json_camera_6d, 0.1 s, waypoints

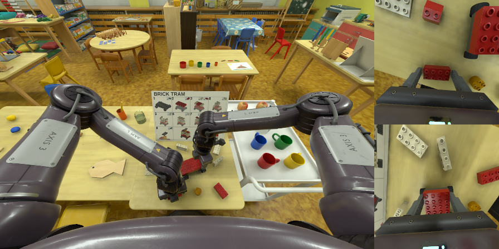R 68 188 646, -1 64 77, 37 72 -59, 62. L -59 320 579, 0 64 77, 96 -22 18, 75. Base. Head -1 50. Camera 668, 0 -64 -77
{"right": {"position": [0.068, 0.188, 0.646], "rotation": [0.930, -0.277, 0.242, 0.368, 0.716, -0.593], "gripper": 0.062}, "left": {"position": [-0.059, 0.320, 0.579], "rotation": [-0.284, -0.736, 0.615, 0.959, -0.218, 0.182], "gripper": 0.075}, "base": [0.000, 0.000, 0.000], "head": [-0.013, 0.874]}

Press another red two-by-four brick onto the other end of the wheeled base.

{"right": {"position": [0.069, 0.189, 0.647], "rotation": [0.928, -0.280, 0.245, 0.372, 0.713, -0.594], "gripper": 0.075}, "left": {"position": [-0.060, 0.319, 0.579], "rotation": [-0.286, -0.736, 0.614, 0.958, -0.219, 0.184], "gripper": 0.035}, "base": [0.000, 0.000, 0.001], "head": [-0.008, 0.875]}
